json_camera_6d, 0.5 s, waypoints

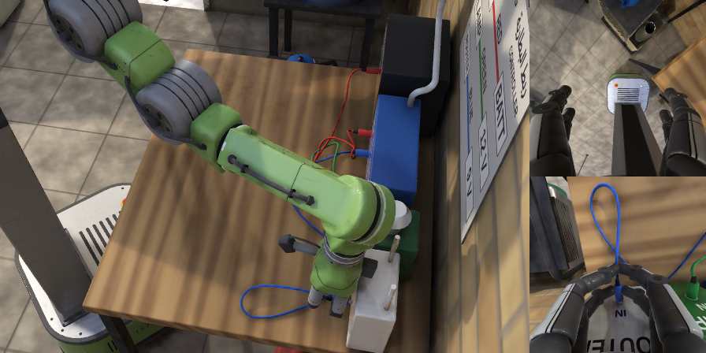R 99 190 951, -7 59 81, 26 -77 58, 0, tips 19 -3 145, 18 6 147, -18 12 145, -18 -11 146. L -246 -456 1349, 1 60 80, 56 66 -51, 126, tips 18 74 147, 18 -74 147, -18 -74 147, -18 74 147. Base. Camera 934, -1 -60 -80
{"right": {"position": [0.099, 0.190, 0.951], "rotation": [-0.962, -0.255, 0.100, 0.264, -0.769, 0.583], "gripper": 0.000, "thumb": [0.019, -0.003, 0.145], "index": [0.018, 0.006, 0.147], "middle": [-0.018, 0.012, 0.145], "ring": [-0.018, -0.011, 0.146]}, "left": {"position": [-0.246, -0.456, 1.349], "rotation": [0.832, -0.449, 0.327, 0.555, 0.658, -0.508], "gripper": 0.126, "thumb": [0.018, 0.074, 0.147], "index": [0.018, -0.074, 0.147], "middle": [-0.018, -0.074, 0.147], "ring": [-0.018, 0.074, 0.147]}, "base": [0.000, 0.000, 0.000]}

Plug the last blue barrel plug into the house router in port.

{"right": {"position": [0.110, 0.192, 0.949], "rotation": [-0.964, -0.227, 0.140, 0.266, -0.770, 0.579], "gripper": 0.000, "thumb": [0.019, 0.022, 0.130], "index": [0.018, -0.033, 0.119], "middle": [-0.018, -0.023, 0.124], "ring": [-0.018, 0.024, 0.123]}, "left": {"position": [-0.246, -0.456, 1.349], "rotation": [0.832, -0.448, 0.328, 0.555, 0.659, -0.508], "gripper": 0.126, "thumb": [0.018, 0.074, 0.147], "index": [0.018, -0.074, 0.147], "middle": [-0.018, -0.074, 0.147], "ring": [-0.018, 0.074, 0.147]}, "base": [0.000, 0.000, -0.001]}
